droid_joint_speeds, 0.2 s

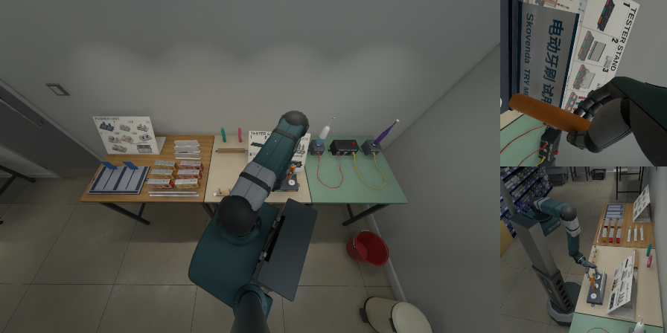R joints 96 75 118 -79 -70, -17 -489 221, -63 -58 -52, 68 -74 1, 22, tips 15 26 124, 24 63 126, 7 62 125. Torso joints 980. Base. Head -64 57. Camera -30 110 1098, 24 -48 -84, -90 -44 0

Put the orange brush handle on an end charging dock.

[0.21, 0.21, -0.37, 0.16, 0.00, 0.93, 0.000, 0.000, 0.000, 0.000, 0.000, 0.000, 0.000, 0.000, 0.000, 0.000, 0.000, 0.000, 0.00, 0.00, 0.00]
